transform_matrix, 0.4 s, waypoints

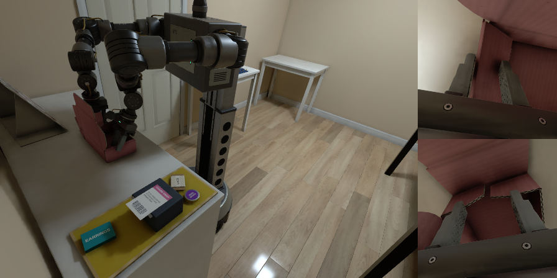R 515 -115 872, 1 1 -100, -100 -10 -1, 59. L 489 87 862, 47 7 -88, 16 -99 0, 33. Base. Camera 639 868 1407, -53 -64 -55, -80 59 9
right matrix: 0.096 -0.995 0.009 0.515 -0.995 -0.096 0.007 -0.115 -0.006 -0.009 -1.000 0.872; gripper: 0.059
left matrix: 0.866 0.158 0.475 0.489 0.140 -0.987 0.074 0.087 0.481 0.002 -0.877 0.862; gripper: 0.033
base: 0.000 0.000 0.000

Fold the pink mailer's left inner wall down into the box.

right matrix: 0.095 -0.995 -0.001 0.517 -0.995 -0.095 0.004 -0.116 -0.004 0.001 -1.000 0.864; gripper: 0.060
left matrix: 0.830 0.157 0.536 0.503 0.131 -0.988 0.086 0.092 0.543 -0.001 -0.840 0.834; gripper: 0.032
base: 0.000 0.000 -0.001
